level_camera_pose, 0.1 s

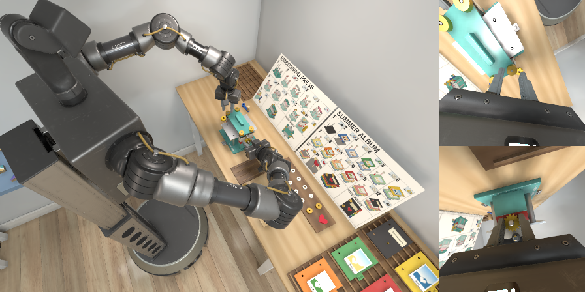R 106 948 632, -37 51 78, -90 0 -44, 30. L 11 855 768, 0 100 0, -94 0 34, 32. Base. Camera 1027, -3 84 54, 100 4 0
R527737408463551578410500456030 L503714442500600500406500534032 B500500500

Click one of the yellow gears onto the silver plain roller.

R527737408462550578410500456045 L503714442500600500406500533032
